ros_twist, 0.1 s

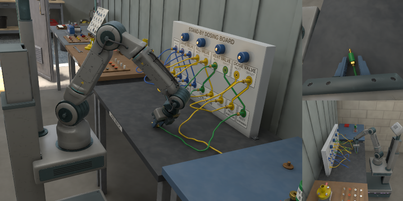R 401 -149 17, -5 62 -78, 100 8 -1, 28. Base. Camera -189 -1175 604, 44 82 -37, 89 -46 4

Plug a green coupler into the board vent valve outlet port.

twist: {linear: {x: 0.003, y: -0.003, z: -0.001}, angular: {x: 0.00, y: 0.00, z: 0.00}}
gripper: {position: 0.000}
cmd_vel: {linear: {x: 0.000, y: 0.000}, angular: {z: 0.00}}
